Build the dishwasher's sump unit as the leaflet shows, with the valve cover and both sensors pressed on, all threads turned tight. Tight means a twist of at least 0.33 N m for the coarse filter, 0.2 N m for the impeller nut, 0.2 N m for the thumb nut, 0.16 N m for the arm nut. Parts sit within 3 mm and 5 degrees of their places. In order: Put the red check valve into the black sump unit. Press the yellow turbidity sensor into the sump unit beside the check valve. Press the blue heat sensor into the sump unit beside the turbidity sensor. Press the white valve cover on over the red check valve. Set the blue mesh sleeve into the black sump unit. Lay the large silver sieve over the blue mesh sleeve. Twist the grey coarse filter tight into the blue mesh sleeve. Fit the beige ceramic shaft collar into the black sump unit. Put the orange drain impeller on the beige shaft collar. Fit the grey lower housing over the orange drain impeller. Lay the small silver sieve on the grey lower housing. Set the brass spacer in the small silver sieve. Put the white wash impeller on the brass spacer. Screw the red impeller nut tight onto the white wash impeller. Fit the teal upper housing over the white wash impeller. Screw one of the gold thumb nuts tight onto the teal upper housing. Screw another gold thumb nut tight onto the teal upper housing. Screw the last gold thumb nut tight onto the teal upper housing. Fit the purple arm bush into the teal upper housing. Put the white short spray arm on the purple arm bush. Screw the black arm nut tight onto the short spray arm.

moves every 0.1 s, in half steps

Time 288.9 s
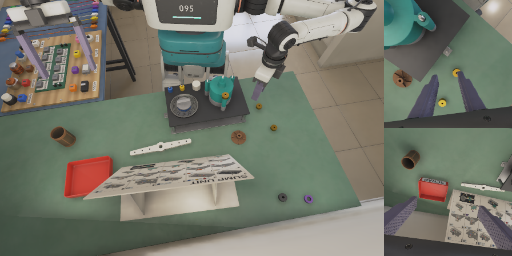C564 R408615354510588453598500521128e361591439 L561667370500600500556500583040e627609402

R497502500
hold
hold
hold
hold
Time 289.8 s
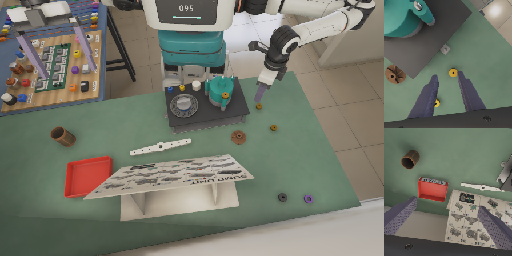C564 R407615354510588453598500521128e361591439 L564672369500600500547500588042e628610406

L534558503500470500500
L524552502500478500500
L511540500499490499500
L503520500
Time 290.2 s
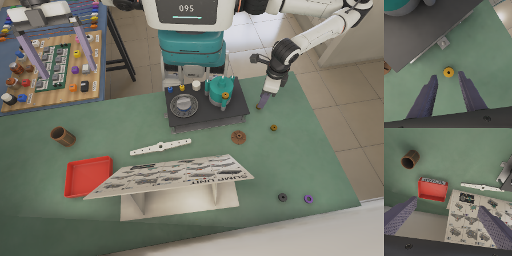C564 R407615354510588453598500521128e361591439 L568682370500600500535500594043e630613412

L500506503500500500500
L500500500
hold
L500502500
L500522500
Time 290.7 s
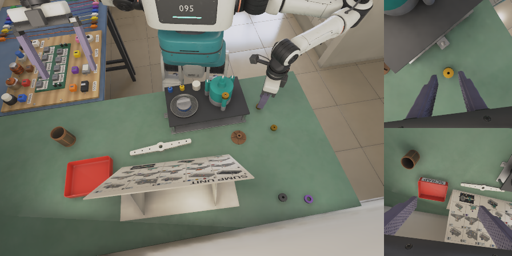C564 R407615354510588453598500521128e361591439 L568682370500600500535500594043e630613412

L499542501
L499546501
L500540500
L500524500
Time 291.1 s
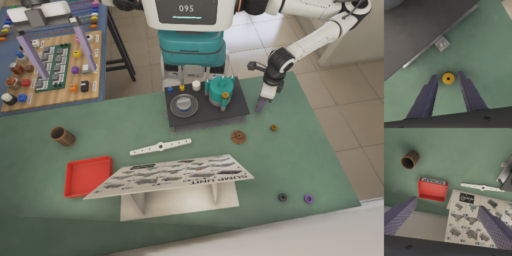C564 R407615354510588453598500521128e361591439 L568692370500600500536500593043e630614411

hold
L500500500
L500500500499500501469
hold
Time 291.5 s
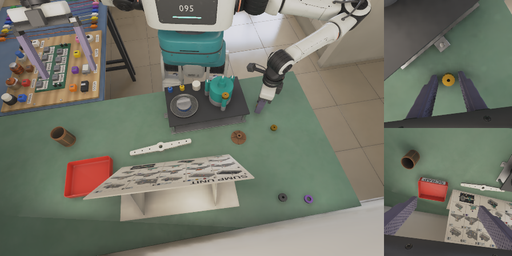C564 R407615354510588453598500521128e361591439 L568693370500600500535500593043e630615412

L500500500500500500500
L500500500
hold
hold
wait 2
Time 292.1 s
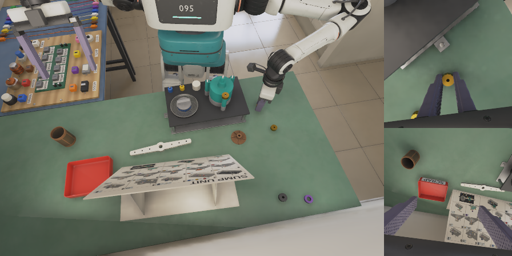C564 R407615354510588453598500521128e361591439 L568693370500600500536500593022e630615412

L500480500
L496456501500496500500
L487436504500488500500
L476424507500480500500
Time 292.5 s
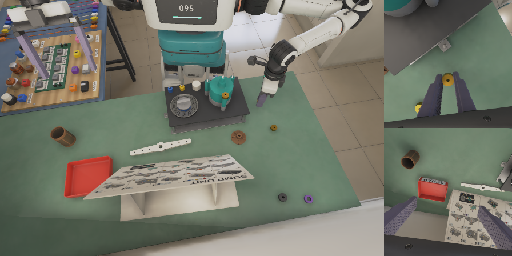C564 R407615354510588453598500521128e361591439 L566682371500600499529501596022e630613412

L463418511501470499500
Re500500500 L455416514503460500500e482478450
L449418517501452501500
L445422518500448500500
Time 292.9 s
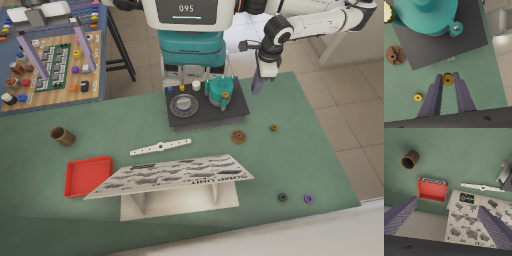C564 R407615354510588453598500520128e361591439 L556664374500600499498501600022e627609402

L442424518500446500500
L440424517501446501500
L439426518501446501500
L439432518501446501500e448442447
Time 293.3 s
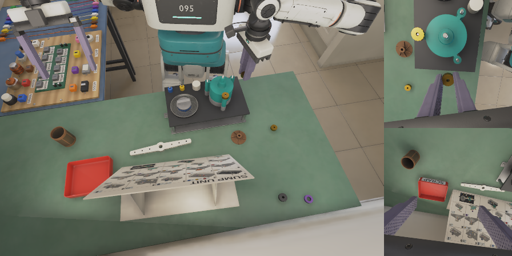C564 R407615354510588453598500520128e361591439 L543647378500600499459501591022e617600387

L446460517501450501500
L455492514501456501500
L472518508500474500500
L489530503500490500500
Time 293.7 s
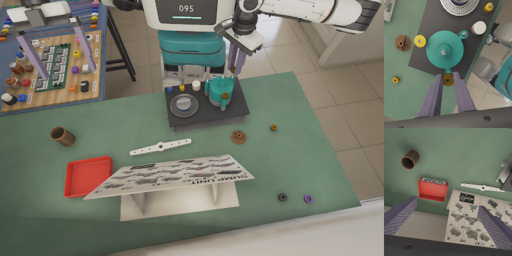C564 R407615354510588453598500521128e361591439 L535646380501600500437501578022e608593380

L499522501
hold
L500502500
hold
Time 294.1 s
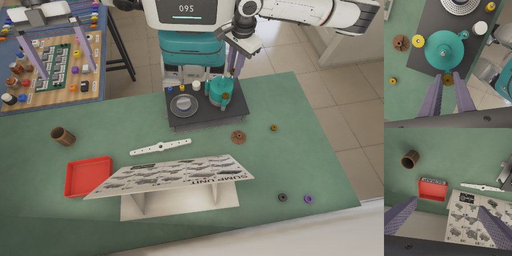C564 R407615354510588453598500521128e361591439 L535648380500600500436500577022e609594380

hold
L500502500
L500506500
L500510500
L500510500
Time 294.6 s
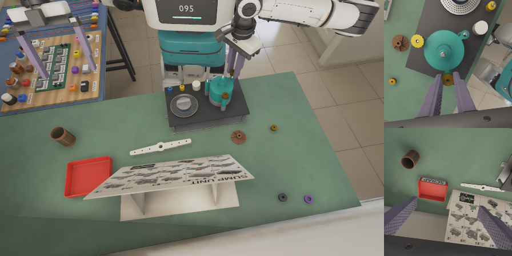C564 R407615354510588453598500521128e361591439 L535650380500600500437500577022e609595380

L500510500
L500512500
L500512500
L500510500
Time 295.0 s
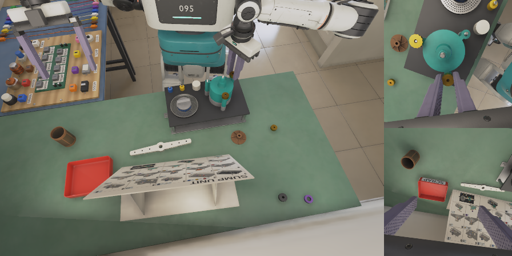C564 R407615354510588453598500521128e361591439 L535652380500600500437500577022e609596380

L500510500
hold
L500500500
hold
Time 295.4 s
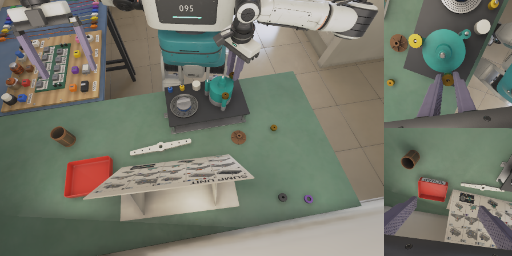C564 R407615354510588453598500521128e361591439 L535653380500600500437500577022e609597380

hold
hold
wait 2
L500500500500542500500
L500500500500584500500
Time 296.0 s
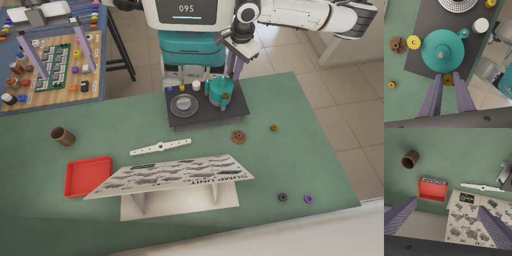C564 R407615354510588453598500521128e361591439 L535653380500600500447500585022e609597379

L500500500500598500500
L500500500500600500500
L500500500500600500500e500510497
L500500500500600500500
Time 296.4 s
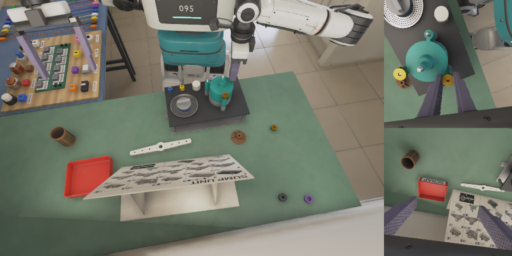C564 R407615354510588453598500521128e361591439 L535653381500600500519500598022e608601378

L500500500500600500500
L500500500500600500500
L500500500500600500500
L500500500500600500500e493508496
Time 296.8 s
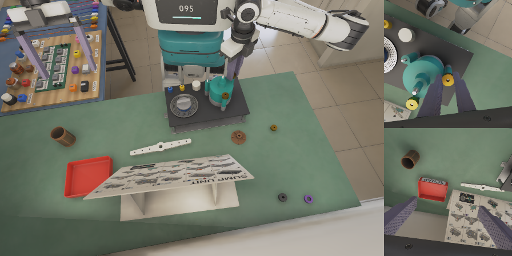C564 R407615354510588453598500521128e361591439 L535653381500600500581500559022e608605377

L500500500500600500500e500492503
L500500500500600500500
L500500500500600500500e494506497
L499500499500600500500e497504497
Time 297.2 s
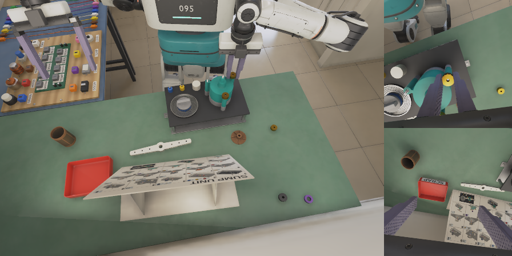C564 R407615354510588453598500520128e361591439 L535653381500600500599500487022e608605377

L499500499499600499500e500490500
L499500499499600499500
L499500499500600500500
L499500499500594500500e494512494
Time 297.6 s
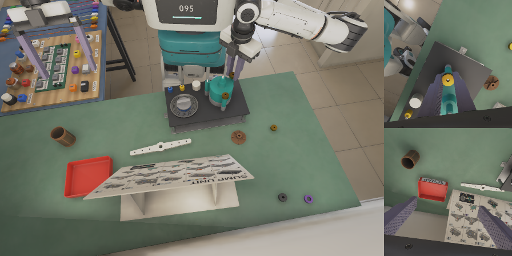C564 R407615354510588453598500521128e361591439 L535653381500600500563500423022e607606376

L499500499500564500500
L499500499500534500500
L499500499500520500500
L499500499500518500500
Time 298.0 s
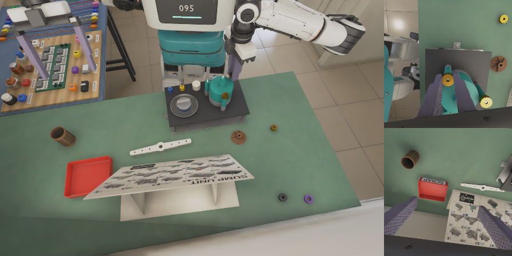C564 R407615354510588453598500521128e361591439 L535653381500600500533500406022e607607376

L499500499500518500500
L499500499500516500510
L499500499500514500500
L499500499500510500500
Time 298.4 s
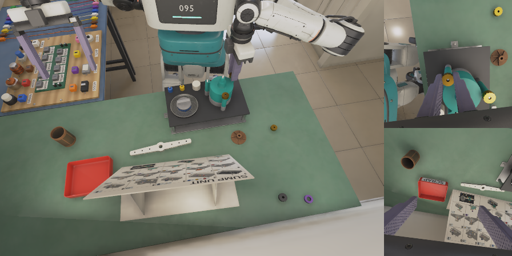C564 R407615354510588453598500521128e361591439 L535653381500600500521500402022e607608375

L499500499500506500500
hold
hold
L501500501
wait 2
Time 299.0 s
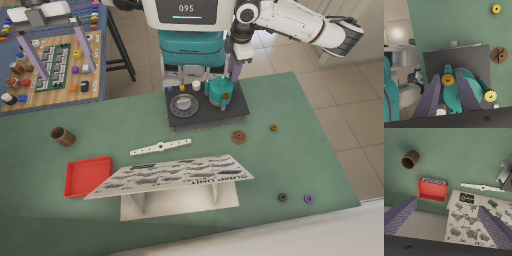C564 R407615354510588453598500521128e361591439 L535653380500600500518500402032e606608375

L500500500500454500500
L500500500500410500500e507482507
L500500500500394500500
L500500500500394500500
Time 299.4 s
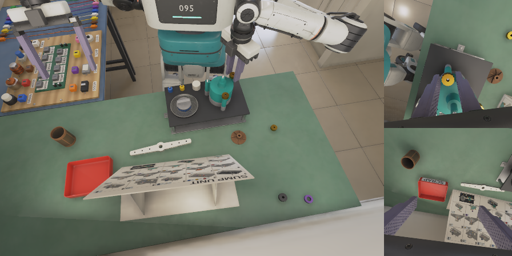C564 R407615354510588453598500521128e361591439 L535653380500600500566500425032e607605376

L500500500500394500500e504482507
L500500500500392500500
L500500500500392500500
L500500500500394500500
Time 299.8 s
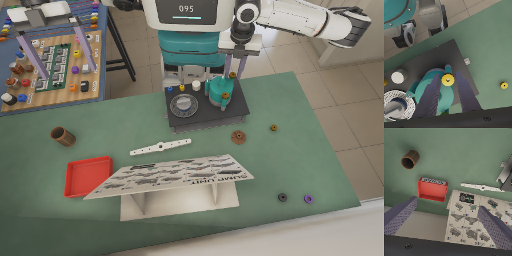C564 R407615354510588453598500521128e361591439 L535653380500600500600500496032e608602377

L500500500500394500500e506480509
L500500500500392500500
L500500500499392501500
L500500500500394500500
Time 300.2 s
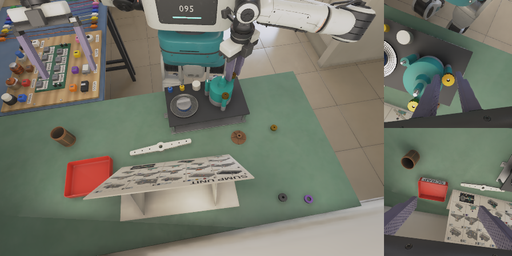C564 R407615354510588453598500521128e361591439 L535653380500600500572500569032e609598379

L500500500500394500500e504482507
L499500501500394500500
L500500500500394500500
L500500500499394501500e504484510
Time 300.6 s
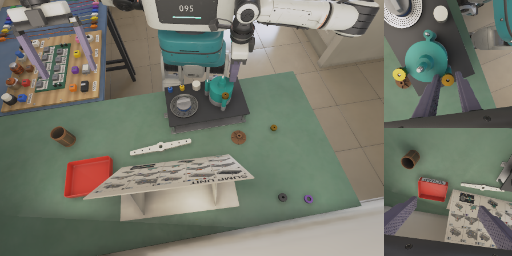C564 R407615354510588453598500521128e361591439 L535653380501600500500500600032e609595380

L500498500499392501500
L500498500500392500500
L499500499500394500500e501482507
L500500500500394500500
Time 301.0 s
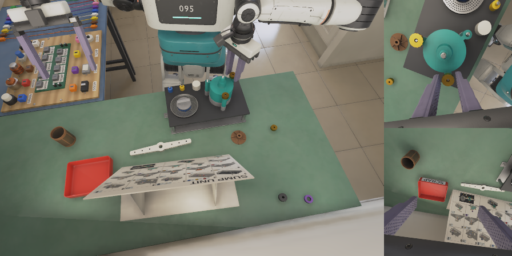C564 R407615354510588453598500521128e361591439 L535653380500600500428500569032e610591382

L500500500500392500500
L500500500500392500500
L500500500500394500500e503482509
L500500500500394500500
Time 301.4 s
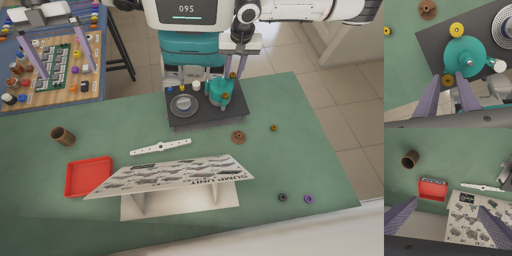C564 R407615354510588453598500521128e361591439 L535653380500600500400500495032e610588384

L500500500500394500500
L500500500500396500500e500482508
L500500500500416500500
L500500500500440500480
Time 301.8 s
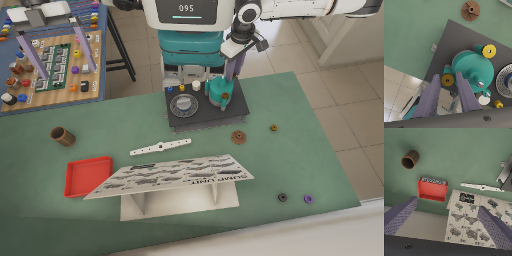C564 R407615354510588453598500521128e361591439 L535653380500600500429500429032e610585385

L500500500500464500500
L500500500500482500500
hold
L500500500500498500500
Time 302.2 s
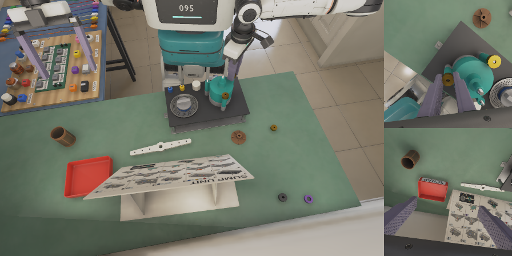C564 R407615354510588453598500521128e361591439 L535653380500600500443500418022e610584386

hold
hold
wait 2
L500500500500546500500
L500500500500590500500
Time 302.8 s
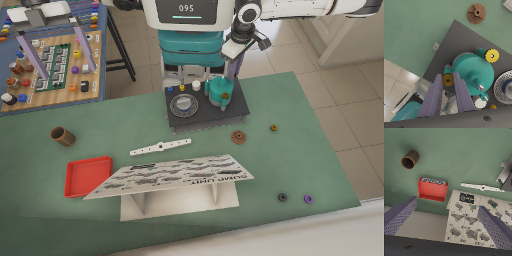C564 R407615354510588453598500521128e361591439 L535653380500600500426500433022e610585385

L500500500500606500500e499514493
L500500500500604500500
L500500500500578500500
L500500500500550500500
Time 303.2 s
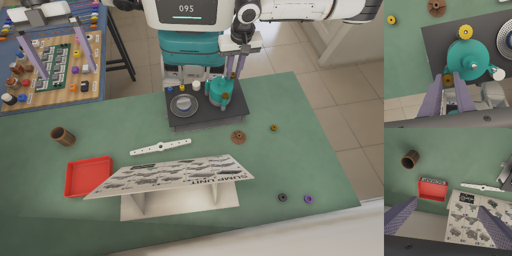C564 R407615354510588453598500521128e361591439 L535653380500600500400500492022e610588384

L500500500500538500500
L500500500500536500500
L500500500500536500500e500500500
L500500500500540500500
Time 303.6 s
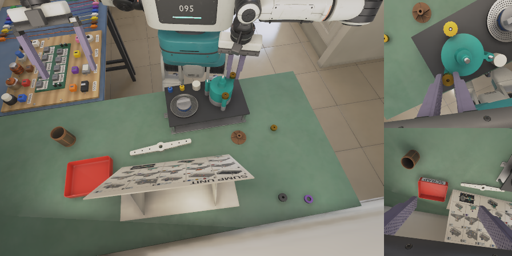C564 R407615354510588453598500521128e361591439 L535653380500600500402500520022e610589383

L500500500500566500500
L500500500500588500500
L500500500500576500500
L500500500500550500500e500502500
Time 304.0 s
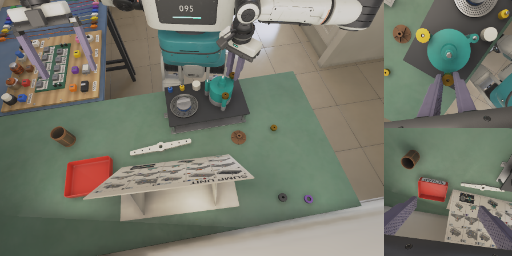C564 R407615354510588453598500521128e361591439 L535653380500600500426500568022e610592382

L500500500500538500500
L500500500500536500500
L500500500500536500500
L500500500500536500500
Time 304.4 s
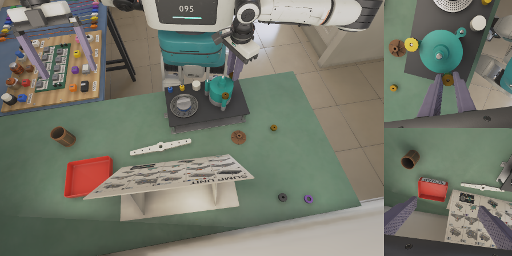C564 R407615354510588453598500521128e361591439 L535653380500600500448500585022e610592382

L500500500500534500500
L500500500500534500500
L500500500500536500500
L500500500500536500500
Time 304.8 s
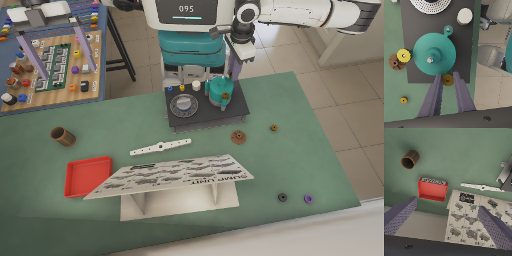C564 R407615354510588453598500521128e361591439 L535653380500600500472500596022e609594381

L500500500500536500500
L500500500500540500500e503500500
L500500500500566500500
L500500500500588500500
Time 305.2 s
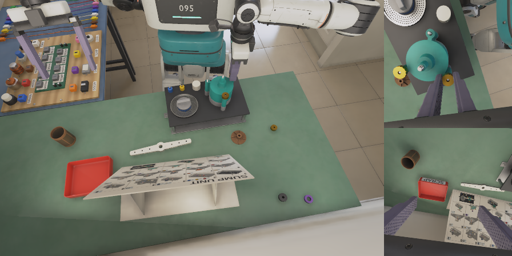C564 R407615354510588453598500521128e361591439 L535653381500600500514500599022e609595380

L500500500500574500500
L500500500500550500500
L500500500500538500500
L500500500500536500500
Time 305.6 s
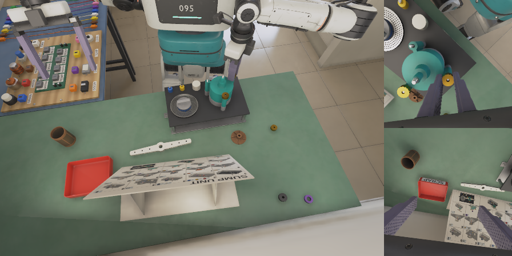C564 R407615354510588453598500521128e361591439 L535653381500600500551500586022e609597379

L500500500500536500500e501498501
L500500500500536500500
L500500500500536500500
L500500500500536500500
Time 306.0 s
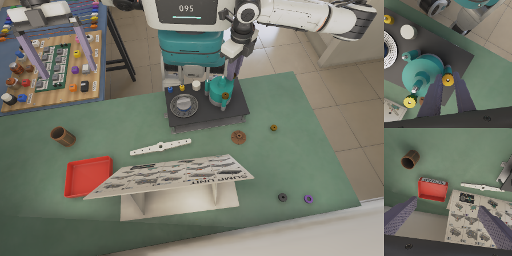C564 R407615354510588453598500521128e361591439 L535653381500600500573500569022e609598379

L500500500500534500500
L500500500500534500500
L500500500500536500500
L500500500500540500500
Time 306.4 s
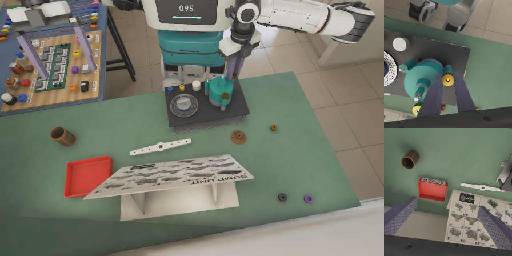C564 R407615354510588453598500521128e361591439 L535653381500600500589500546022e609599379

L500500500500566500500
L500500500500594500500e500510497
L499500499500606500500
L499500499500602500500
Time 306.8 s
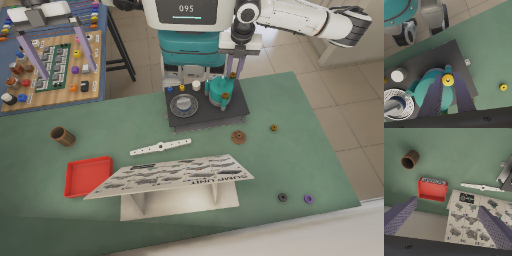C564 R408615354510588453598500521128e361591439 L535653381500600500598500479022e608602378

L499500499500576500500
L499500499500550500500
L499500499500538500500
L499500499500536500500e499502499
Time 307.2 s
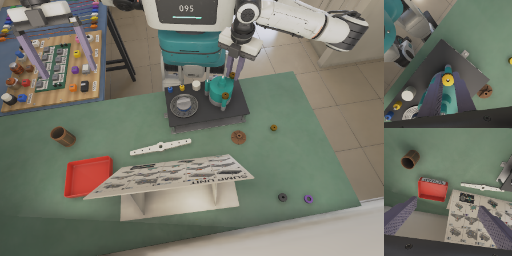C564 R407615354510588453598500521128e361591439 L535653381500600500583500444022e608605377

L499500499500536500500
L499500499500540500500
L499500499500566500500
L499500499500586500500e496510496
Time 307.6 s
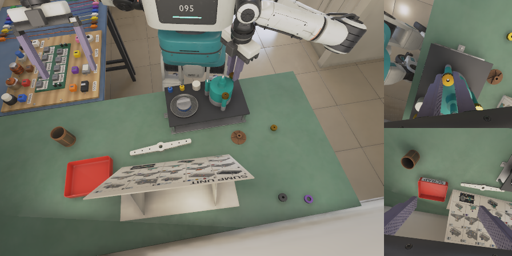C564 R407615354510588453598500521128e361591439 L535653381500600500552500415022e607606376

L499500499500568500500
L499500499500536500500
L499500499500520500500
L499500499500518500500
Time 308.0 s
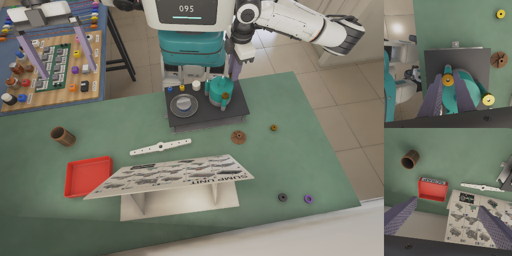C564 R407615354510588453598500521128e361591439 L535653381500600500525500403022e607607376

L499500499500518500500
L499500499500516500510
L499500499500510500500
L499500499500504500500
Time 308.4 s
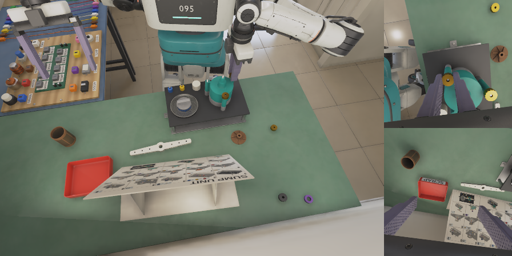C564 R408615354510588453598500521128e361591439 L535653381500600500515500401023e607608375

L499500499500502500500
L500500500500502500500
L501500501500504500500
hold
